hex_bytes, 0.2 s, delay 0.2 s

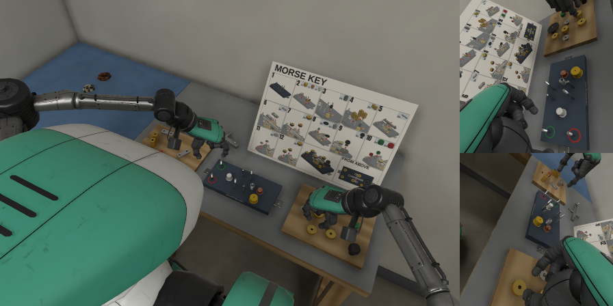R 230 772 417, 0 100 0, -77 0 64, 10, tips 16 29 124, 15 65 125, 6 43 74, -10 40 66, -21 39 59. L -48 727 604, -1 100 6, -99 0 -10, 36, tips 15 -12 125, 15 -82 126, 6 -44 74, -10 -40 66, -21 -39 59. Base. Camera 849, 0 77 64, 100 -1 0

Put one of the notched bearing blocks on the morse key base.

800800800800800800E3B8008008008008008008008008008008008008008008007BE8EA80580784699B9EE800800800800800800800800800800800800800800800800800800
